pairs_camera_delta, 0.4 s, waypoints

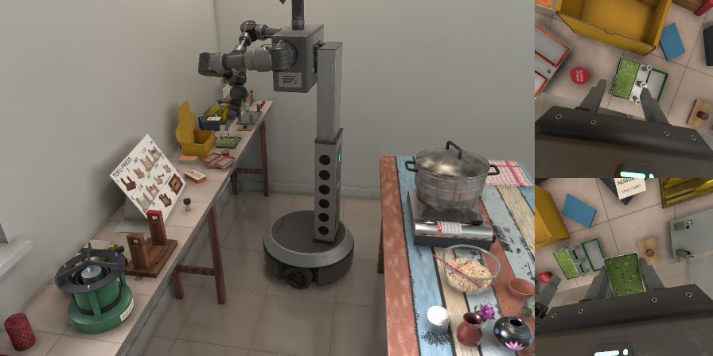R -189 -435 2594, -12 86 50, 25 -47 85, 51. L -223 -291 2436, -32 81 49, 12 -48 87, 60. Base. Camera 1794, -4 -88 -46

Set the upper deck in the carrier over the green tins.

R: position x=-28 y=+81 z=-38 rotation rx=-0.6 ry=-2.4 rz=-1.0 grip=-5 | L: position x=-23 y=-8 z=-57 rotation rx=-1.1 ry=-13.3 rz=-10.8 | base forward=+0 left=+0 turn_left=+0.0
